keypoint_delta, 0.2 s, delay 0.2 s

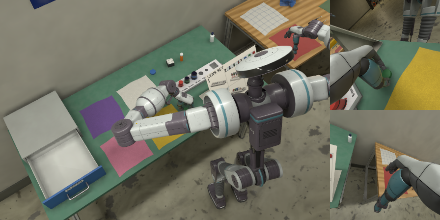R 745 1460 1403, 0 100 0, -14 0 99, 119, tips 21 -14 152, 30 130 154, 6 130 155. L 61 1721 1094, 0 100 0, -100 0 1, 17, tips 21 -32 153, 23 -85 155, 9 -54 84. Base. Camera 1742, -4 85 53, 100 5 0

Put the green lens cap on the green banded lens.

R500500500t500500500i500500500 L499495501516501499486501500t501493499i501507499m500500495 B500500500
